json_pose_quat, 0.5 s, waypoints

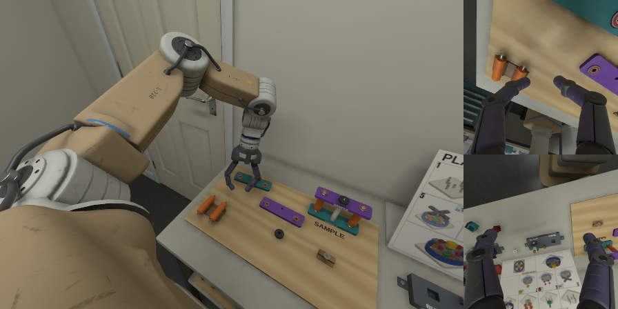R 337 -231 308, 0 0 -100, 0 100 0, 126, tips 0 -74 146, 0 74 147. L 371 351 86, -30 -8 -95, 72 -67 -17, 34, tips 0 27 146, 0 -24 147. Base. Head 48 39. Camera 82 65 549, 52 58 -63, 75 -67 0
{"right": {"position": [0.337, -0.231, 0.308], "rotation": [0.001, 0.000, -1.000, 0.000], "gripper": 0.126, "thumb": [0.000, -0.074, 0.146], "index": [0.000, 0.074, 0.147]}, "left": {"position": [0.371, 0.351, 0.086], "rotation": [0.024, -0.901, -0.403, 0.157], "gripper": 0.034, "thumb": [0.000, 0.027, 0.146], "index": [0.000, -0.024, 0.147]}, "base": [0.000, 0.000, 0.000], "head": [0.841, 0.673]}

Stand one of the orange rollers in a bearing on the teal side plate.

{"right": {"rotation": [0.000, 0.000, -1.000, -0.001]}, "left": {"position": [0.325, 0.365, 0.078], "rotation": [-0.017, -0.955, -0.197, 0.220], "gripper": 0.023, "thumb": [0.000, 0.023, 0.146], "index": [0.000, -0.023, 0.147]}}
